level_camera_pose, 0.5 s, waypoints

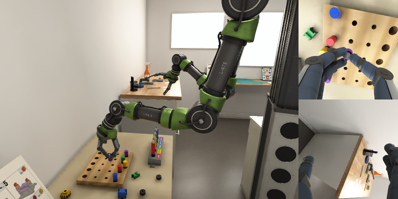R 83 273 1353, -62 54 56, -40 -84 37, 126, tips 0 -75 146, 12 74 147, -12 74 147. L -180 491 778, 6 100 0, -100 6 3, 4, tips 0 11 145, 12 -11 147, -12 -9 147. Base. Camera 594, 0 28 96, 100 0 0
R521568588438554556460416537126t500500500i500500500m500500500 L455623444506600500400506503004t500500500i500500500m500500500 B500500500

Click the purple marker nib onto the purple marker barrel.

L473608467509600499401509505000t500496499i500506498m500504499
